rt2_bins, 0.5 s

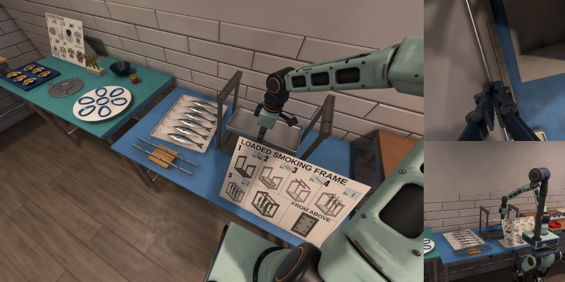R 468 180 183, 5 0 -100, -100 2 -5, 3. Base. Head 27 53. Camera -13 169 731, 54 28 -79, 45 -89 0

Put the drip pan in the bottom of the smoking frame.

0 128 128 56 128 128 128 254 128 128 128 128 128
